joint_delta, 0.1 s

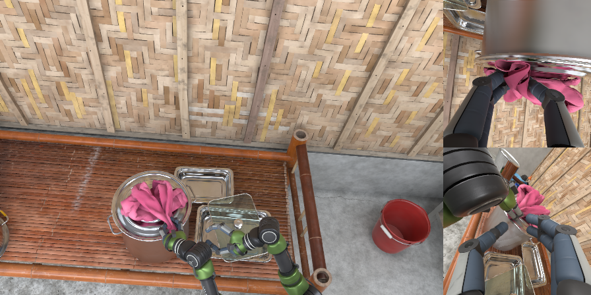R joints -47 37 104 44 -107 29, 436 351 404, 30 90 -31, 74 -1 67, 30, tips 0 -24 146, 12 23 146, -12 23 147. L joints 31 4 134 -28 -75 -88, 523 512 312, 85 26 -47, -30 95 -2, 3, tips 0 12 148, 12 -8 148, -12 -7 149. Torso joints 297. Camera -176 384 1783, 60 -3 -80, 4 -100 7

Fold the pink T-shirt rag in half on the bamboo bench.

Rt500500500i500500500m500500500 L500500500500500500497t500469482i500523487m500524487
